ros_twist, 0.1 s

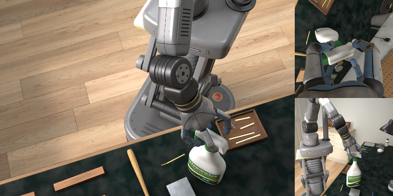R 400 248 263, 5 49 -87, 77 54 35, 59, tips 0 -37 123, 35 0 123, 0 35 123, -35 0 123. Camera 773 320 1155, -39 -25 -88, -46 89 -5

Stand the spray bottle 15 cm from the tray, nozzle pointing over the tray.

twist: {linear: {x: -0.004, y: 0.008, z: -0.008}, angular: {x: 0.00, y: 0.00, z: 0.00}}
gripper: {position: 0.057}
thumb: {thumb_x: 0.000, thumb_y: 0.000, thumb_z: 0.000}
index: {index_x: 0.000, index_y: 0.000, index_z: 0.000}
middle: {middle_x: 0.000, middle_y: 0.000, middle_z: 0.000}
ring: {ring_x: 0.000, ring_y: 0.000, ring_z: 0.000}
